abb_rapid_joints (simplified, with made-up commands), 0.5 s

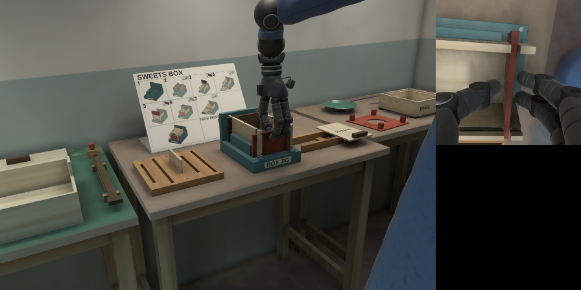R joints 123 29 -129 91 -70 31 -34, 834 -238 109, -6 0 -100, -100 -1 6, 19, tips 0 -21 176, 15 21 178, -15 20 178. Torso joints 545. Base. Camera -26 364 467, 84 -40 -35, -44 -89 -4
MoveAbsJ [123.2,29.0,-129.5,91.2,-69.6,30.6,-33.7], v10, fine, tool0;
g_MoveTo 19.3;
Set_thumb [0.0,-21.4,175.9];
Set_index [15.2,20.6,177.7];
Set_middle [-15.2,20.2,177.9];
Set_torso [544.6];
Set_base [0.0,0.0,0.0];

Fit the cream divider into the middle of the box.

MoveAbsJ [126.6,27.5,-130.0,89.8,-71.3,34.4,-37.0], v100, fine, tool0;
g_MoveTo 19.8;
Set_thumb [0.0,-21.6,175.9];
Set_index [15.2,21.1,177.6];
Set_middle [-15.2,20.8,177.9];
Set_torso [543.3];
